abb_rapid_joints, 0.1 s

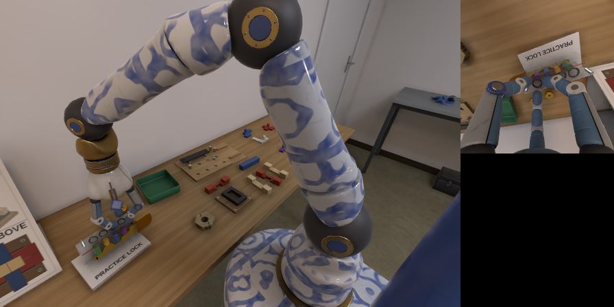R joints -30 24 10 102 -5 55 -11, 417 279 100, -1 0 -100, 60 80 -1, 21, tips 0 -18 146, 16 9 146, -17 9 146. Torso joints 517. Base. Camera -22 335 529, 63 -56 -54, -64 -77 5
MoveAbsJ [-30.3,24.2,9.7,101.5,-4.7,55.1,-11.4], vmax, fine, tool0;
g_MoveTo 20.9;
Set_thumb [0.0,-18.3,146.2];
Set_index [15.5,9.2,146.4];
Set_middle [-16.5,9.3,146.4];
Set_torso [516.6];
Set_base [0.0,0.0,0.0];

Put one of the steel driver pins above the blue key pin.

MoveAbsJ [-30.3,24.0,9.7,101.3,-4.6,55.6,-11.4], vmax, fine, tool0;
g_MoveTo 22.6;
Set_thumb [0.0,-18.9,146.3];
Set_index [17.1,9.9,146.3];
Set_middle [-17.4,9.9,146.5];
Set_base [-0.1,0.1,0.0];
